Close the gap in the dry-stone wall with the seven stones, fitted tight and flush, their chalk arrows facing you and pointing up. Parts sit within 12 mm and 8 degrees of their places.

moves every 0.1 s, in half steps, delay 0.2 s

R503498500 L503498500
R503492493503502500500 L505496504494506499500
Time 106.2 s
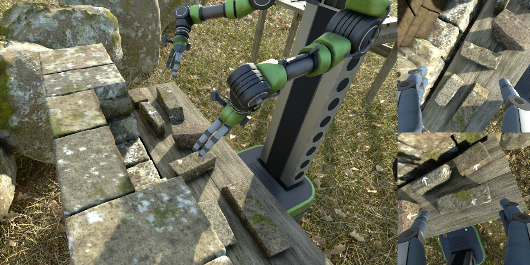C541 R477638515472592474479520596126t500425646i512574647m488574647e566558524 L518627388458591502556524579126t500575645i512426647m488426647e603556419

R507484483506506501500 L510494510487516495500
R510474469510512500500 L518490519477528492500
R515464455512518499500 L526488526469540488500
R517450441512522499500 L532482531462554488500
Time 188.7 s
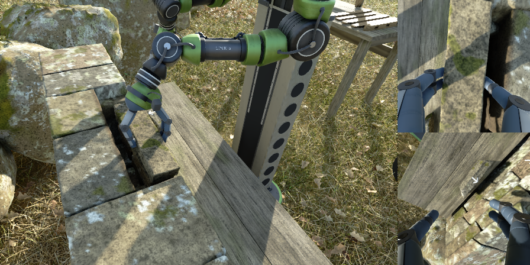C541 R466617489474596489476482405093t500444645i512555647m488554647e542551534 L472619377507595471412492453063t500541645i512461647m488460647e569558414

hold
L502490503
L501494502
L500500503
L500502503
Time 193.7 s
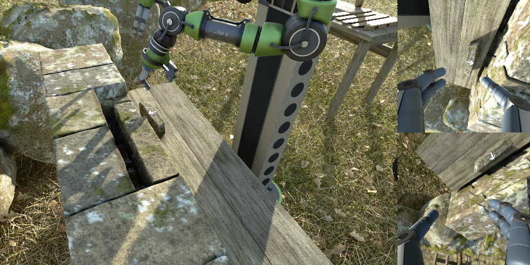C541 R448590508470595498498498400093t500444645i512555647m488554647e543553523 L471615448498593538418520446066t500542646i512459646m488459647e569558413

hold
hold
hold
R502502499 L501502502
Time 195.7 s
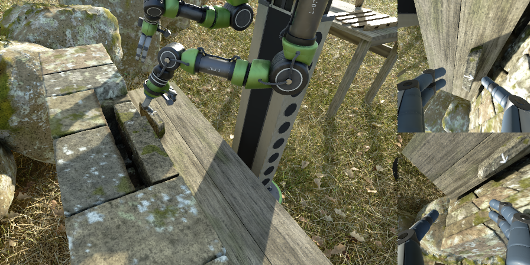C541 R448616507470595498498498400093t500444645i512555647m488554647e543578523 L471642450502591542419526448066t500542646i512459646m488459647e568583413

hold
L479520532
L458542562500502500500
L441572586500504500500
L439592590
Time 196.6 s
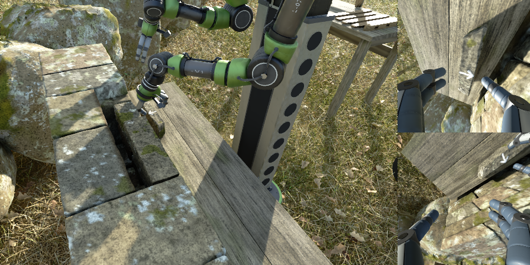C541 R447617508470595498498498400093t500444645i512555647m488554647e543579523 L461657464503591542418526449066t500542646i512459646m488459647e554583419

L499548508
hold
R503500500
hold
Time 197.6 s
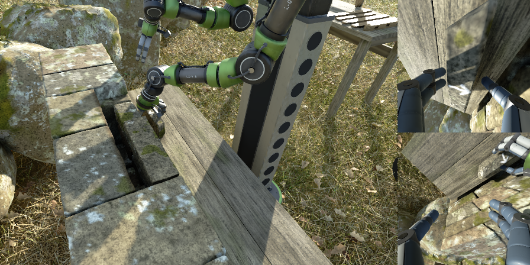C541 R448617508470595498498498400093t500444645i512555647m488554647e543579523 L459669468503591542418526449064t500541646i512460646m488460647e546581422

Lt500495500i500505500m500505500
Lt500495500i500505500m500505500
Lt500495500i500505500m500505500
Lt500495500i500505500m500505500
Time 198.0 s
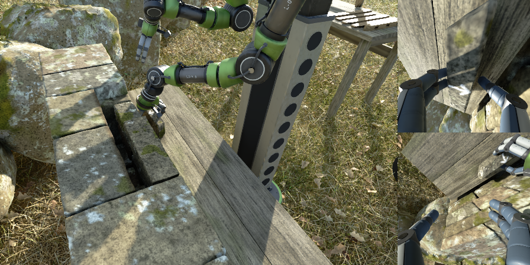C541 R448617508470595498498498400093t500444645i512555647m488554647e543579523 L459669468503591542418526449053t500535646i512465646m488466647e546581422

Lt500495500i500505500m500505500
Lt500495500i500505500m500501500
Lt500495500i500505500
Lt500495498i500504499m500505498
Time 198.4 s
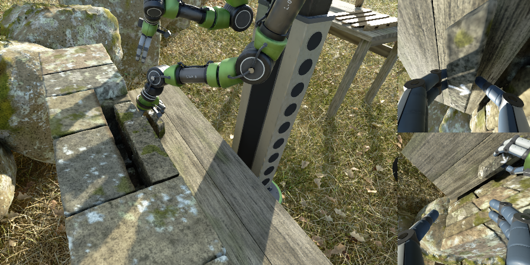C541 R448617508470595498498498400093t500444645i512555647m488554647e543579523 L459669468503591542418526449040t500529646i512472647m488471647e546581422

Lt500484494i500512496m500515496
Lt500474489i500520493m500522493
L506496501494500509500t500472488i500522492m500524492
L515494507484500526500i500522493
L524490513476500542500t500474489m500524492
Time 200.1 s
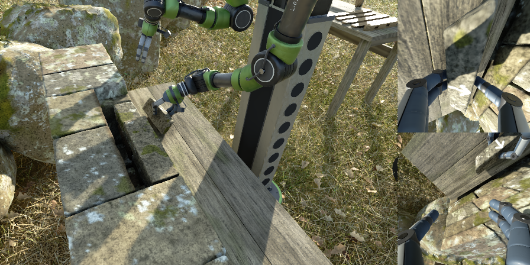C541 R448617508470595498498498400093t500444645i512555647m488554647e543579523 L467668473447584507424456453035t500525644i512474646m488473646e559583422

L497504500t500486496i500511497m500512497
L496508498t500501500i500501500m500501500
L500510500t500502500i500499500m500499500
L507510503t500502500i500498500m500497500
L511510505t500503500i500496500m500496500
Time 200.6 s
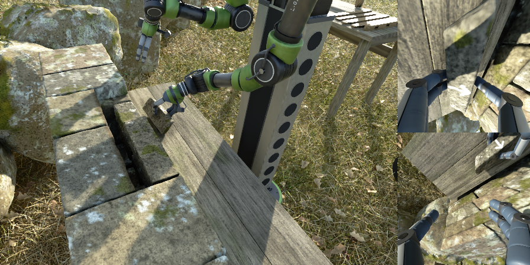C541 R448617508469595498498498400093t500444645i512555647m488554647e543579523 L467668473447584507424456453036t500526644i512474646m488472646e559583422

L512506506t500508500i500491500m500493500
L511502505t500517501i500482500m500485500
L511498505t500523501i500473499m500476499
L512498506t500520501i500473498m500475498
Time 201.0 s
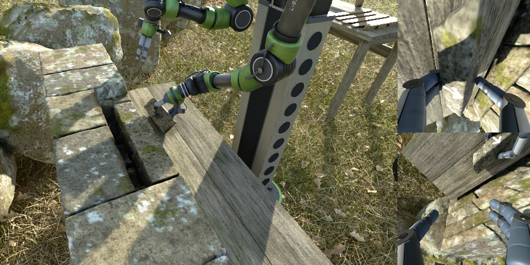C541 R448617508470595498498498400093t500444645i512555647m488554647e543579523 L468670473447584507423456453045t500530645i512469646m488466647e558583423

L515500507m500482497
L519504509i500491499m500493499
L520508508m500506501
L517508507504500495500i500496500m500510502
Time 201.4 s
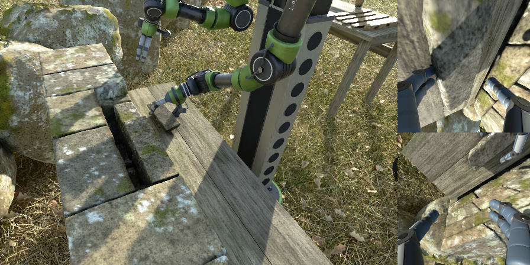C541 R448617508470595498498498400093t500444645i512555647m488554647e543579523 L469670475446584507424455453099t500554646i512440645m488436645e559583423

L513508505506500491500i500495499
L508506501510500486500i500494499
L504504499510500483500m500502500
L504502499510500483500
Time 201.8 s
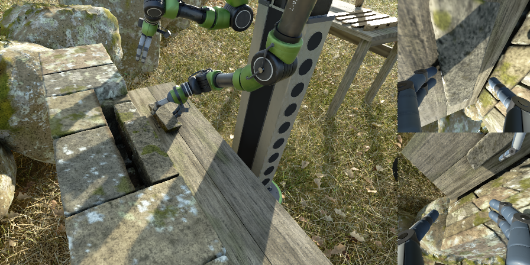C541 R448617508470595498498498400093t500444645i512555647m488554647e543579523 L471670476448585508423457453096t500556646i512444646m488441646e559583423

L502502499512500482500i500496500
L498506497514500475500i500501500
L493510493520500469500i500505501
L490516493521500468500i500506501
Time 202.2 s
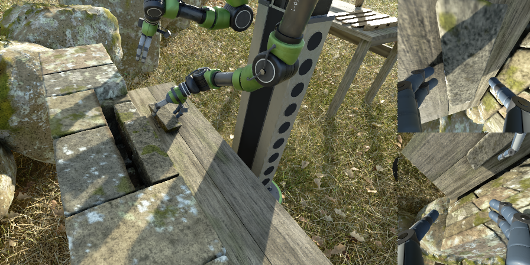C541 R448617508470595498498498400093t500444645i512555647m488554647e543579523 L472671476456589513419467451098t500556646i512438646m488444647e560583421

L488518494519500472500
L492514496513500481500
hold
hold
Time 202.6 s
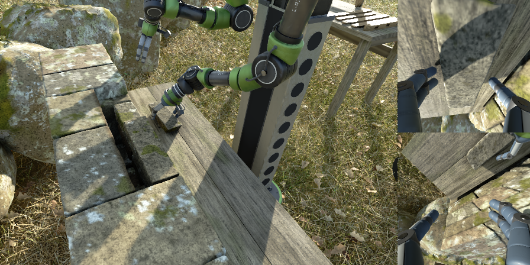C541 R448617508470595498498498400093t500444645i512555647m488554647e543579523 L471673475470593522416486448095t500556646i512443647m488444647e559583421

hold
hold
hold
Lt500496500i500505500m500505500
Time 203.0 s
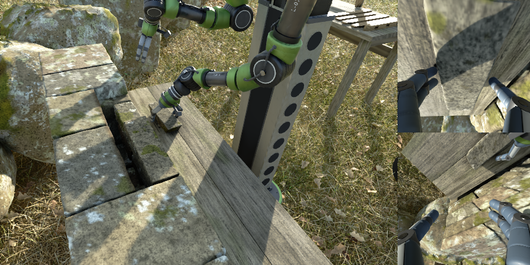C541 R448617508470595498498498400093t500444645i512555647m488554647e543579523 L471675475475593525415491448095t500556646i512444647m488444647e558583421

hold
Li500505500m500505500
Lt500496500i500505500m500505500
Li500505500m500505500
Lt500496500i500505500m500505500
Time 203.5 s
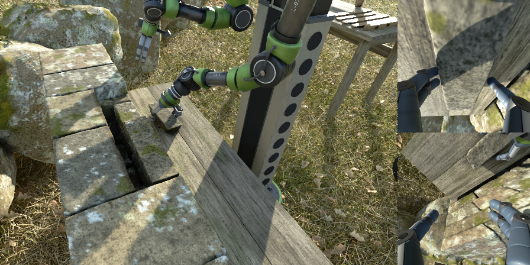C541 R448617508470595498498498400093t500444645i512555647m488554647e543579523 L471675475475593525415491448088t500553646i512448647m488448647e558583421

Lt500496500i500505500m500505500
Lt500496500i500505500m500505500
Lt500496500i500505500m500505500
Lt500496500i500501500m500505500
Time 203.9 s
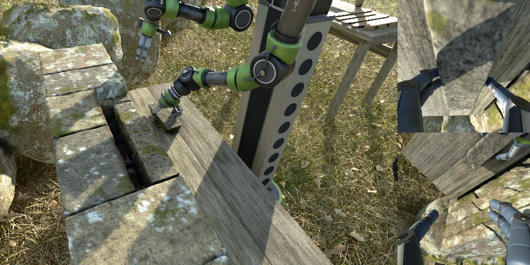C541 R448617508470595498498498400093t500444645i512555647m488554647e543579523 L471675475475593525415491448078t500549646i512454647m488454646e558583421

Lt500496500i500499500m500500501
Lt500496500i500499500m500499500
Lt500496500
Lt500495500
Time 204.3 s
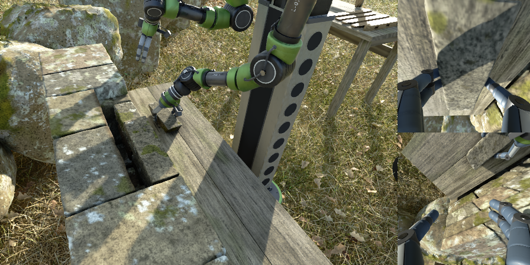C541 R448617508470595498498498400093t500444645i512555647m488554647e543579523 L471675475475593525415491448070t500543646i512455647m488457647e558583421

Lt500495500
Lt500495499i500504500m500504500
Lt500484497i500514499m500514499
Lt500474493i500523497m500523497
L502492499t500471491i500524496m500524496
L502480499t500469491i500526496m500526496
L503466498t500470491
L500448497m500526495
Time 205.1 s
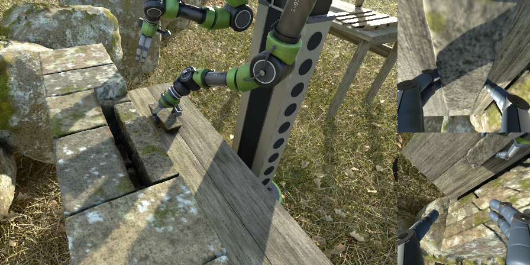C541 R448617508470595498498498400093t500444645i512555647m488554647e543579523 L471675475475594525415491448063t500538645i512457647m488458647e558583421

L501430494
L501412484500502500500
L500400476
L498392467500504500500
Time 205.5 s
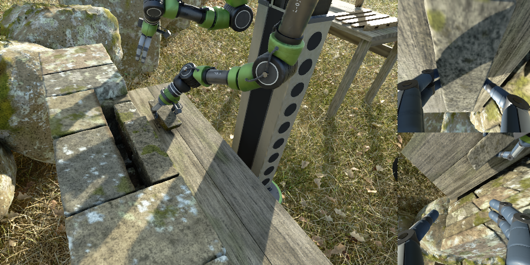C541 R447617508470595498498498400093t500444645i512555647m488554647e543579523 L471670475475594525415491448063t500537645i512457647m488457647e560584419

L496386456
L495378445498504501500
L491370435498504501500
L489366427498506501500
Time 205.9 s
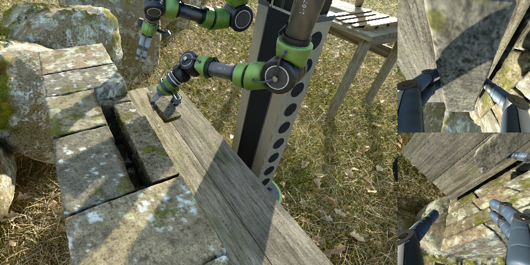C541 R447617508470595498498498400093t500444645i512555647m488554647e543579523 L470656470476594525414492449063t500537645i512457647m488457647e566584414

L486364422501506502500
L482364417501506502500
L480366414501506502500
L477366413502506503500
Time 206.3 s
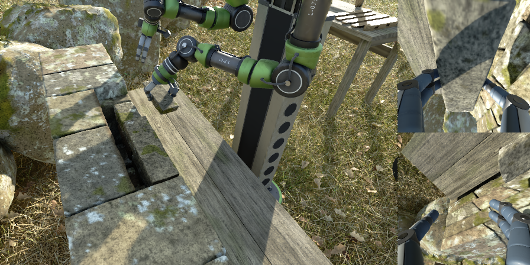C541 R448617508470595498498498400093t500444645i512555647m488554647e543579523 L469640462476594525413491451063t500537645i512457647m488457647e572584411

L470374410
L464386408501502504500
L453410406
L444440407498498501500
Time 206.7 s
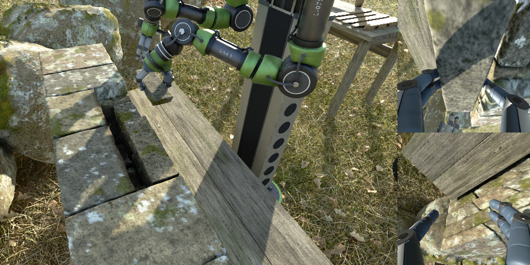C541 R448617508470595498498498400093t500444645i512555647m488554647e543579523 L465618447476593527412491454063t500537645i512457647m488457647e574584411

L441474417
L440504430499496498500
L446526445
L454536459499498498500
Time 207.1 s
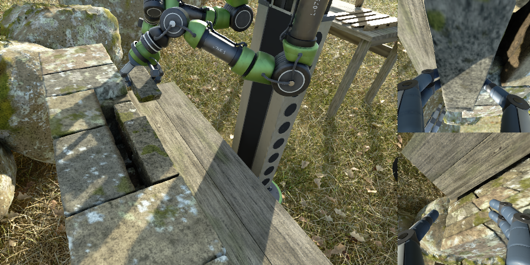C541 R448617508470595498498498400093t500444645i512555647m488554647e543579523 L458609435476593527412490454063t500537645i512457647m488457647e567584414

L465536471
L473532480
L483522487
L490510493
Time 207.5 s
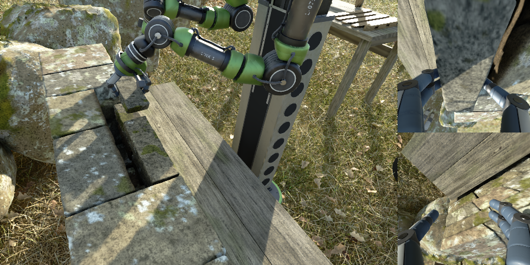C541 R447617507470595498498498400093t500444645i512555647m488554647e543579523 L449614426477593527412492453063t500537645i512457647m488457647e561584414

hold
hold
hold
hold
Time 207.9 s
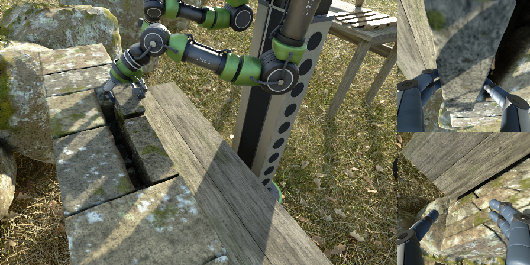C541 R448617508470595498498498400093t500444645i512555647m488554647e543579523 L446618424476593527412491453063t500537645i512457647m488457647e560584414

hold
hold
L506490501
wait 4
L502494499
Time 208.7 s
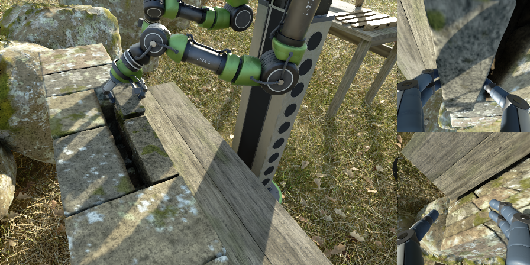C541 R448617508470595498498498400093t500444645i512555647m488554647e543579523 L446618425476593527412491453063t500537645i512457647m488457647e560584414

L500498497
L499502496
L499504496
L499506496
L500506497
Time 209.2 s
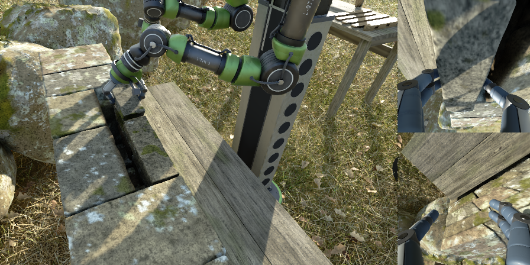C541 R448617508470595498498498400093t500444645i512555647m488554647e543579523 L446619424476593527412491453063t500537645i512457647m488457647e560584414

L500508497
L502508499
L502508499
L503508500
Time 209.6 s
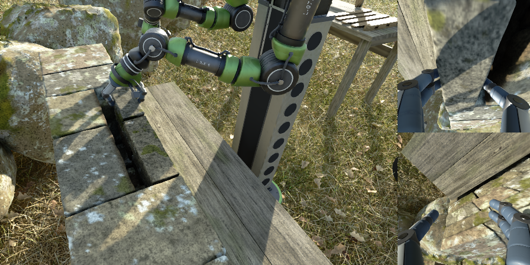C541 R448617508470595498498498400093t500444645i512555647m488554647e543579523 L445621424476593527412491453063t500537645i512457647m488457647e560584414

L503506500
hold
hold
hold
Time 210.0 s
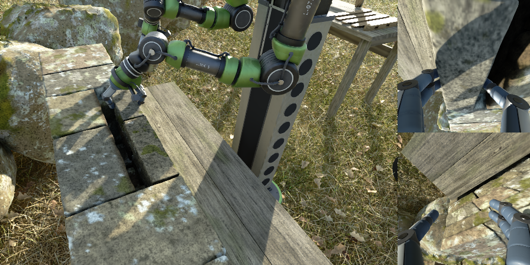C541 R448617508470595498498498400093t500444645i512555647m488554647e543579523 L445623424476593527412491453063t500537645i512457647m488457647e560584414

hold
L504494499t500474493i500524496m500524496
L503498500t500488498i500511499m500511499
Lt500501500i500499500m500499500
Lt500501500i500498500m500498500
Lt500502500i500497500m500497500
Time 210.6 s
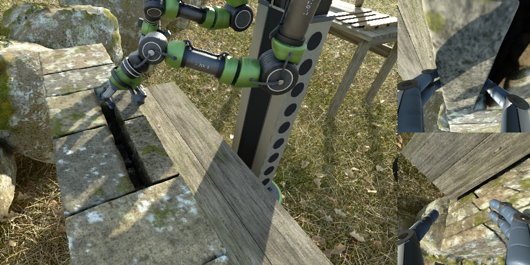C541 R448617508470595498498498400093t500444645i512555647m488554647e543579523 L445623424477594527412492453064t500538645i512457647m488457647e559584414

Lt500503500i500496500m500496500
Lt500513500i500491500m500491500
Lt500516500i500490500m500490500
Lt500512500i500494500m500494500
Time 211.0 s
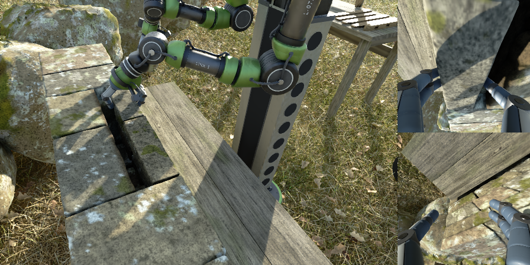C541 R448617508470595498498498400093t500444645i512555647m488554647e543579523 L445623424476593527412491453070t500541645i512453647m488454647e559584414

Li500498500
Lt500501500
hold
hold
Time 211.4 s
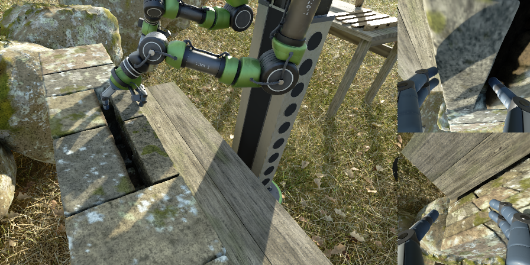C541 R448617508470595498498498400093t500444645i512555647m488554647e543579523 L445623424476593527412491453093t500556645i512445647m488446647e559584414

L503478500
L504456499498498501500
L512428499493496505500
L524416500486490508500
L556424497477480512500
L590444492472470513500
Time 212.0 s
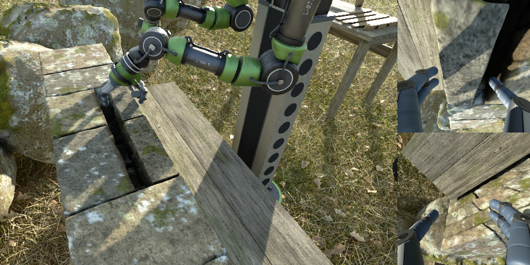C541 R448617508470595498498498400093t500444645i512555647m488554647e543579523 L445618424476593526413490452093t500556645i512445647m488446647e559584414

L623470486475464510500
L641494481485462506500
L650512476494462502500
L652524475502462499500
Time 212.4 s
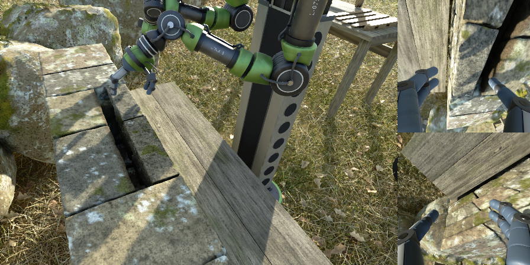C541 R448617508470595498498498400093t500444645i512555647m488554647e543579523 L456609423468594511420479444093t500556645i512445647m488446647e570584413

L651530474505464497500
L646532474507466495500
L635532475505470494500
L624530478505472494500
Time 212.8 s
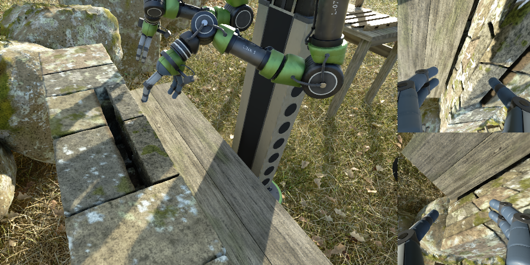C541 R448617508470595498498498400093t500444645i512555647m488554647e543579523 L475611420466594503431477431093t500556645i512445647m488446647e590581407

L609528481505476494500
L594524484505478494500
L578520486505482497500
L561516489503486498500
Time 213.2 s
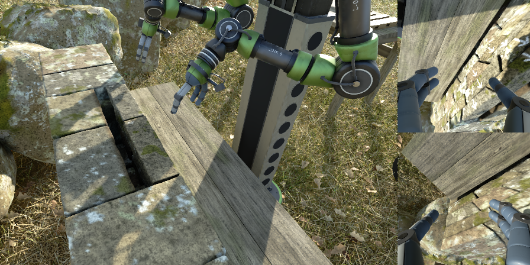C541 R448617508469595498498498400093t500444645i512555647m488554647e543579523 L498616415468595500444482419093t500556645i512445647m488446647e606574399

L540510491
L522506497500496497500
hold
L503500500
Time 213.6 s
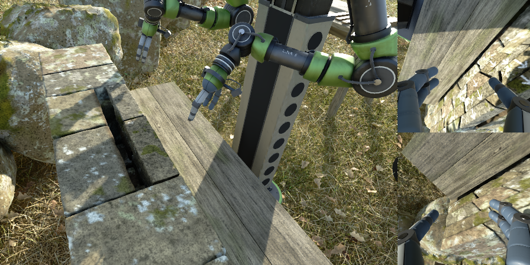C541 R448617507469595498498498400093t500444645i512555647m488554647e543579523 L509619413470595500451484414093t500556645i512445647m488446647e612569392

hold
hold
hold
hold
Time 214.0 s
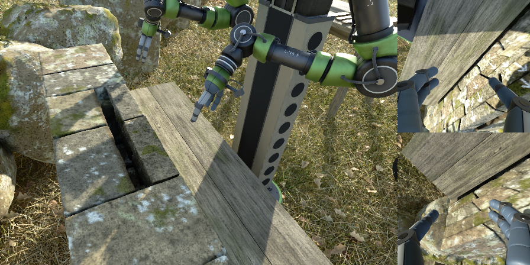C541 R448617508469595498498498400093t500444645i512555647m488554647e543579523 L510620413471596500451485414093t500556645i512445647m488446647e613569392

hold
L498500501
hold
hold
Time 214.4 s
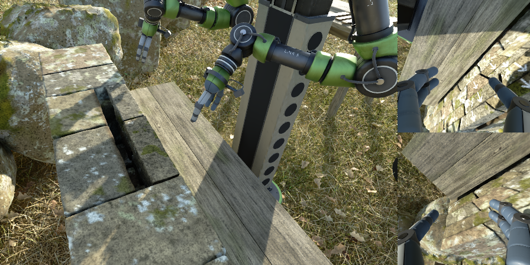C541 R448617508469595498498498400093t500444645i512555647m488554647e543579523 L510620413471596500451485414093t500556645i512445647m488446647e613569392

hold
hold
hold
hold
